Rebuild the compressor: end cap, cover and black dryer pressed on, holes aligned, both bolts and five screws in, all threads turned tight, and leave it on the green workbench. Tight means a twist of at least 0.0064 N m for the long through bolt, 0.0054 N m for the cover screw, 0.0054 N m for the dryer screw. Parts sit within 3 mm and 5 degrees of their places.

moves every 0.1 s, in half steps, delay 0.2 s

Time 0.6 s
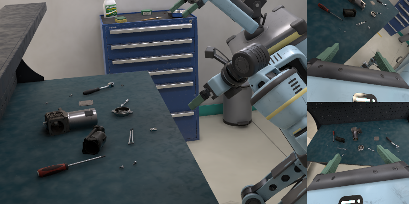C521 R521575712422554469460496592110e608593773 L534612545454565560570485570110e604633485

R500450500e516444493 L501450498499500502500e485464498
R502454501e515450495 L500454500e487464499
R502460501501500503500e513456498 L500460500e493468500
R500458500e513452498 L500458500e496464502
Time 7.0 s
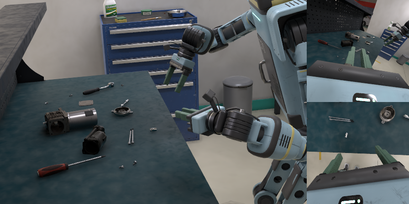C521 R511644667457588482461500592100e564616744 L515634558433505574574499567018e621653542

L496518502
hold
hold
hold
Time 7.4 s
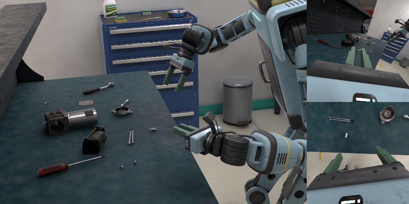C521 R511644667457588482461500592100e564616744 L514641559432500573573500568018e621655547

L500500500
B502500505
B509501519
B518503537
B525504551
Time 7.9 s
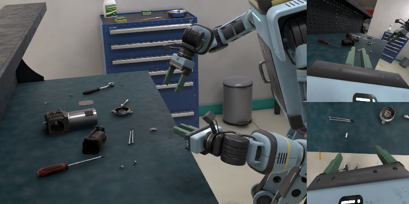C521 R511644666457588482461500592100e564616744 L514641558432500573573500568018e622655546

B527504556
B525504551
B518503538
B509501519
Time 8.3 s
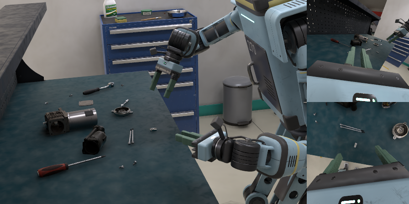C521 R496644649460588476448500586100e538616734 L515641543422500563563500578018e623655546

hold
hold
hold
hold
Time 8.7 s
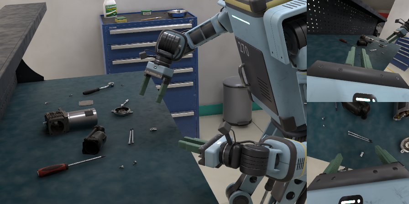C521 R490644640462588473442500582100e526616727 L517641535418500557557500582018e624655546

R498500499
hold
hold
R450506510500504500500
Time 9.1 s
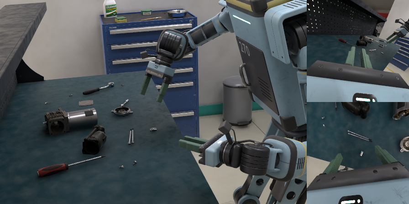C521 R491644640462588473442500582100e526616727 L517641535418500557557500582018e624655546

R400514519500510500500
R382516523500512500500
R383516521500510500500
R383514521500510500500
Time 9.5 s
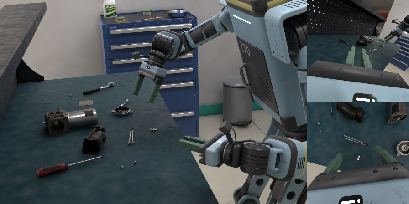C521 R477646643461588475446500584100e524614726 L517641535418500557557500582018e624655546

R382514523500510500500
R382514523501510503500
R382514523501512503500
R382514523500512500500
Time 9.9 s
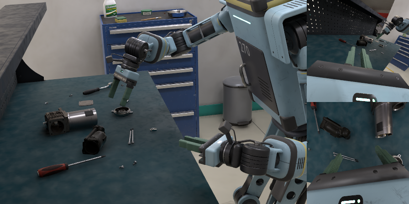C521 R451649648459589478453500588100e519612719 L517641535418500557557500582018e624655546

R384512522500510500500
R401510518501508503500
R416510515501508503500e471468439
R426508514501508503500e473464435
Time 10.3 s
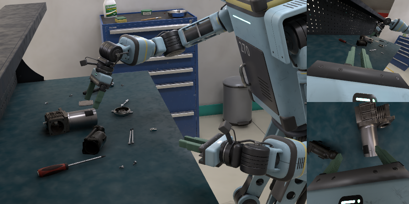C521 R426652654458589481460501592100e512607706 L517641535418500557557500582018e624655546

R453502509
hold
R497500501
hold
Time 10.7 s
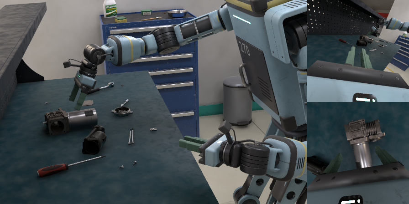C521 R414654656456588483464500593100e508602696 L517641535418500557557500582018e624655546

hold
hold
R487526502501500498488
R475554506
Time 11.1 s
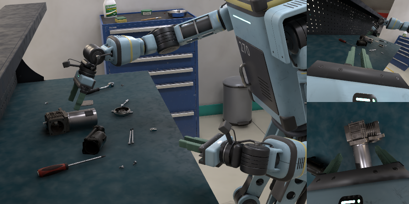C521 R414654656456588483464500593100e508602696 L517641535418500557557500582018e624655546

R480564502
R490558501
R497550501
R504534500
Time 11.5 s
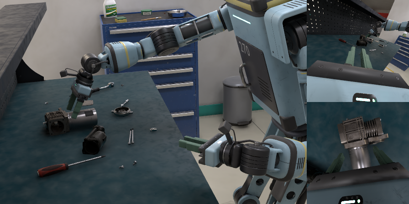C521 R410665657457589483464500593088e507601686 L517641535418500557557500582018e624655546

R504518500
hold
hold
hold
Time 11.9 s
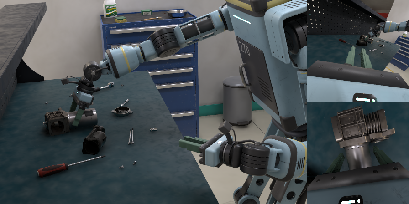C521 R410672657456588483464500593088e507600677 L517641535418500557557500582018e624655546

hold
R501500498e499506509
R504500498e502516527 B501499500
R507502500e504522537 B503499500
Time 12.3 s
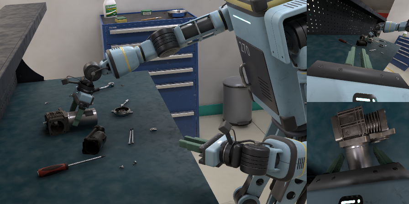C521 R410672657456588483464500593088e507601678 L517641535418500557557500582018e624655546

R509502501e504520540 B505498500
R511502497e505520538 B506497500
R514500497 B507497500
R516500496 B508497500
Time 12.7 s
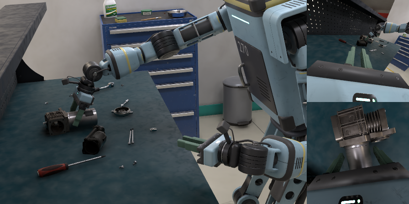C521 R410672657456588484464500593088e507606686 L515641535418500557557500582018e622655547

R516500496 B508497500
R517502494 B508496500
R519502495 B509496500
R518500497 B509496500
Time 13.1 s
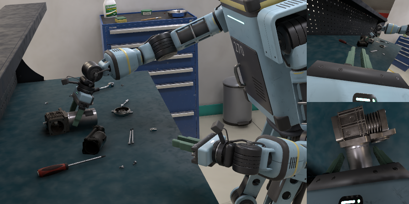C521 R411672657456589484464500593088e505609694 L511641536418500557557500582018e618655548

R518500497 B508497500
R516502496 B507497500
R515500495 B507497500
R513500498 B506497500
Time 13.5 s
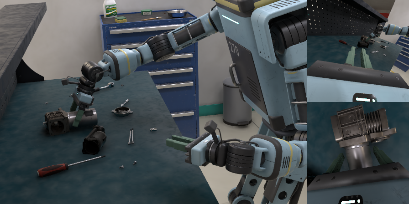C521 R410672657456589484464500593088e502611700 L507641537418500557557500582018e615655548

R510502499 B505498500
R508500498 B504499500
hold
hold
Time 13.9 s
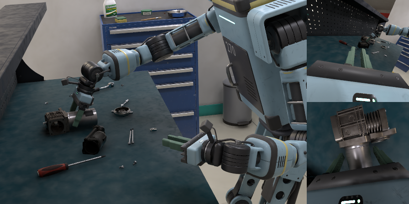C521 R410672657457589484464500593088e501612703 L504641538418500557557500582018e612655549

hold
hold
R500500500
hold
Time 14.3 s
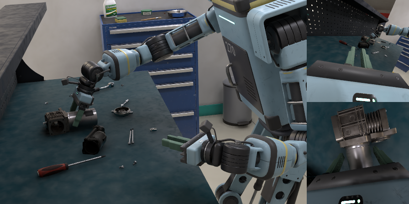C521 R410672657457589484464500593088e501612703 L505641538418500557557500582018e612655549

hold
R497512501500500500460
R495522501499498502460
R497516501499498502460
R500506500500500500460
R500506500500500500490
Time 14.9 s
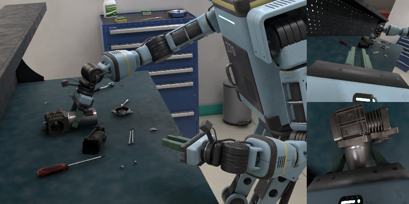C521 R410674657456588483464500593069e501613702 L505641538418500557557500582018e612655549

R500506500500500500490
R500506500500500500490
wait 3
R500488500
R500470500
R500452500
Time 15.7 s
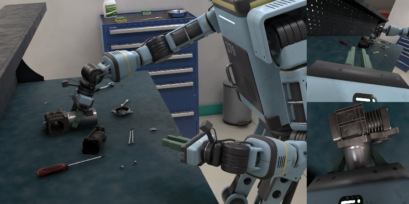C521 R410674657456588483464500593069e501613702 L504641538418500557557500582018e612655549

R500436500499500502500
R505432499499496506500
R520446502500492504500
R546446513499482506500
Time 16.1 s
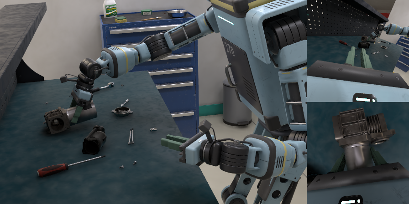C521 R410668658459590483463501593069e500611704 L504641538418500557557500582018e612655549

R570460523499472506500
R582476526497468505500
R583488524498468503500
R580484522497468505500
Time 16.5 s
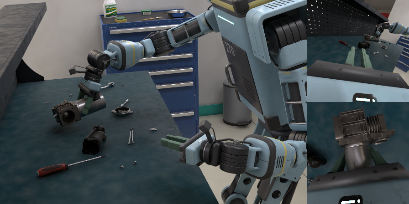C521 R424662662463589475446501584069e506611722 L504641538418500557557500582018e612655549

R579480524496466507500
R582482526497466505500
R582482526497468505500
R582480523497468505500
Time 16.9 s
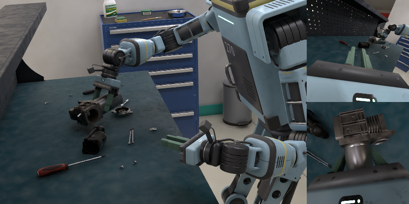C521 R442662667471589466426502567069e516610737 L504641538418500557557500582018e612655549

R581480525497468505500
R582482526497468505500
R582482526495468504500
R582482526495468504500
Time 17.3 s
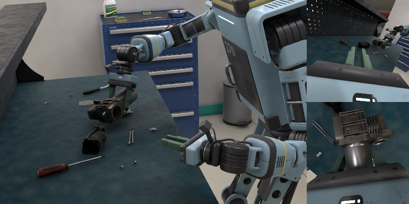C521 R461662672480589460411501546069e525607749 L504641538418500557557500582018e612655549

R581480528495468504500
R582482526495468504500
R582482526495468504500
R584482527495468504500
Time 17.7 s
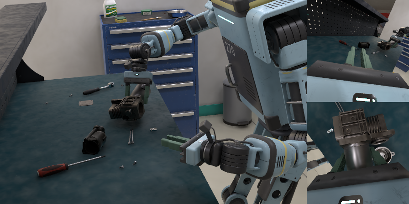C521 R479662678491589455403502522069e535600758 L504641538418500557557500582018e612655549

R583482529493466503500
R584484527495466501500
R578484526496470502500
R547484514495482501500
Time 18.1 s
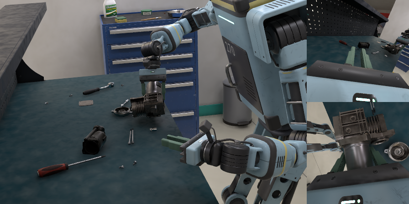C521 R497662684503589454400502496069e544592765 L504641538418500557557500582018e612655549

R517484503
hold
hold
R501484498493500503500
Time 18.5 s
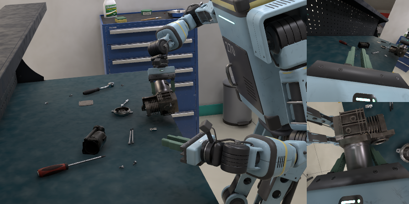C521 R503662686507589455401502488069e547589767 L504641538418500557557500582018e612655549

hold
R501496498492500502500
R502518497491500504500
R502532497
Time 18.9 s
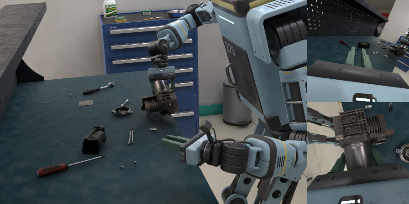C521 R503662685506588453401500488069e547589767 L504641538418500557557500582018e612655549

R502534497493500503500
R502520497
R503506499
hold
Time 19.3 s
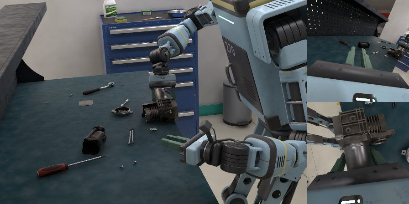C521 R503671685504586449401498488069e547593766 L504641538418500557557500582018e612655549

hold
R503494499
R503498499
R503502499
R504506498
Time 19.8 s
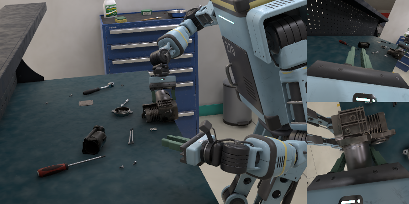C521 R503671685504586449401498489069e547593766 L504641538418500557557500582018e612655549

R504508498503500499500
R499488502497500501500
R499486502
hold
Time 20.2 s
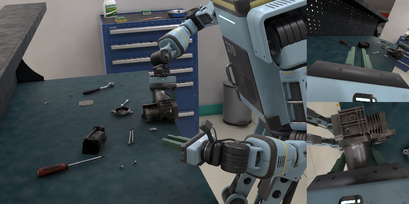C521 R503672685503586449401496489069e547593766 L505641538418500557557500582018e612655549

hold
hold
hold
R500494500
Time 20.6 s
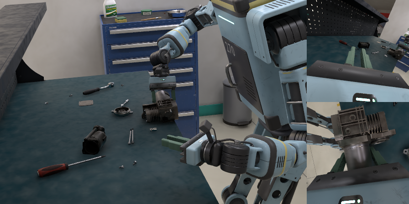C521 R503672685504586449401497488069e547593766 L504641538418500557557500582018e612655549

R500498500
hold
hold
hold
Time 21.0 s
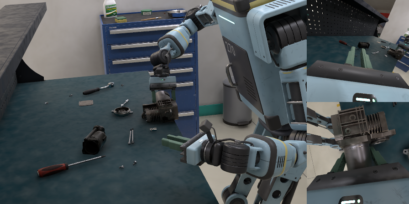C521 R503672685503586449401496488069e547593766 L505641538418500557557500582018e612655549

hold
R500500500
R500502500
hold
hold
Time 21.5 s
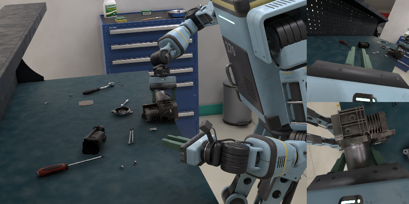C521 R503672685503586448401496488069e547593766 L505641538418500557557500582018e612655549

R499488502497500501500
hold
hold
hold
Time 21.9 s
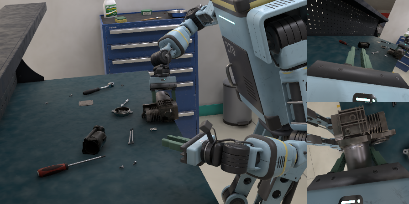C521 R503672686503585448401496488069e548592766 L504641538418500557557500582018e612655549

R501486503
hold
hold
hold
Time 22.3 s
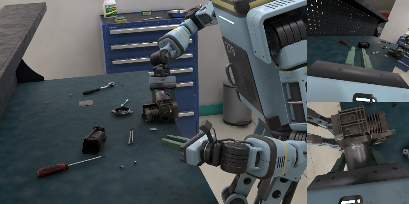C521 R503672686503586448401496488069e548592766 L504641538418500557557500582018e612655549

hold
R502500497500500500515
hold
hold
hold
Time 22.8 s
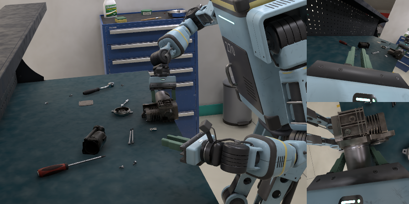C521 R503671685503586448401496488084e547592766 L505641538418500557557500582018e612655549

hold
hold
hold
hold
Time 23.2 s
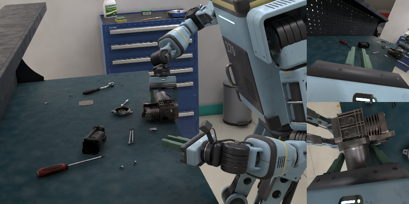C521 R503672685503585448401496488084e547592766 L505641538418500557557500582018e612655549

R498466503521500501500
R492430505540502503513
R467420515539514505500
R439430529526528504500
R414446539515540502500
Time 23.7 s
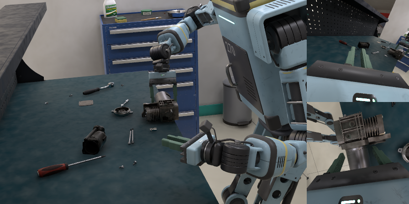C521 R502662686501593465401497489094e545591766 L505641538418500557557500582018e612655549

R399460544508548502500
R392472548504552505500
R390478548501554505500
R387486549499554506500
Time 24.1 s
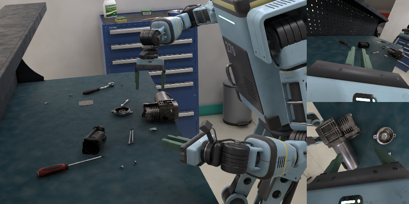C521 R483651696491597476402496521097e540591764 L505641538418500557557500582018e612655549

R387494549499554506500
R387502549498554508500
R387508549497554510500
R389516550494552510500
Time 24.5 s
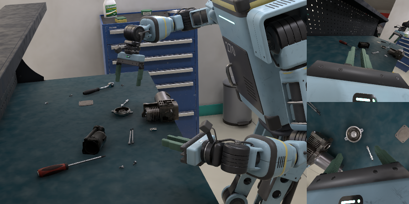C521 R458649707478596481419493559097e533596759 L505641538418500557557500582018e612655549

R390524548494552510500e458522461 L500500500
R391532547493550512500
R392536548490548513500
R399540544490546513500
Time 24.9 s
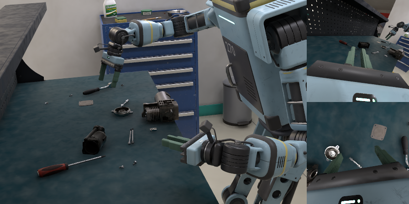C521 R434653718466593488450493586097e524601750 L505641538418500557557500582018e612655549

R405544541490542513500
R428536531492532509500
R465518516497516505500
R491504504
